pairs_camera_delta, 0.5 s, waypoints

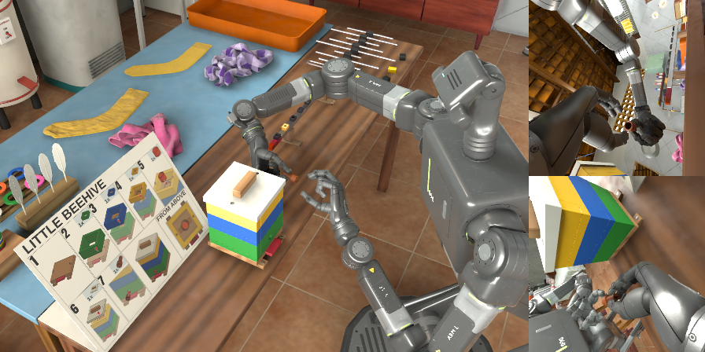R 55 -7 1427, 82 38 -43, -37 92 12, 5, tips 15 37 125, 24 56 126, 7 57 125, -10 42 56, -22 41 51. L 121 26 1394, -82 -38 43, -44 90 -4, 34, tips 15 -22 124, 24 -71 126, 7 -71 126, -10 -40 66, -22 -39 60. Base. Camera 1050, 0 -75 -67

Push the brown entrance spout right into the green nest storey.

R: position x=+0 y=+0 z=+0 grip=-5 thumb thumb_x=+1 thumb_y=+10 thumb_z=-3 index index_x=-1 index_y=-6 index_z=-2 middle middle_x=+0 middle_y=-5 middle_z=-2 ring ring_x=-1 ring_y=+0 ring_z=+0 little little_x=+1 little_y=+0 little_z=+0 | L: position x=-22 y=-11 z=+12 rotation rx=-0.6 ry=-0.3 rz=-0.4 grip=+1 thumb thumb_x=+0 thumb_y=+1 thumb_z=+0 index index_x=+0 index_y=-1 index_z=+0 middle middle_x=+0 middle_y=-1 middle_z=+0 ring ring_x=+0 ring_y=+0 ring_z=+0 little little_x=+1 little_y=+0 little_z=+0 | base forward=+0 left=+0 turn_left=+0.0
